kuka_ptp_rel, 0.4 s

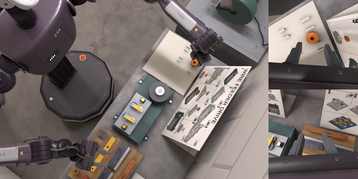R joints 66 80 -61 124 -52 -17 -74, 542 -248 219, 68 25 -69, 35 -94 0, 40. L joints 97 34 -118 47 -75 19 -18, 621 379 84, 1 1 -100, 85 -53 1, 51. Torso joints 724. Base. Camera 633 -167 1401, -13 18 -97, 82 57 0

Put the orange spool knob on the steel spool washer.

L: PTP_REL {A1 -2.53, A2 -1.96, A3 -0.59, A4 -4.25, A5 0.93, A6 1.47, A7 -0.47}
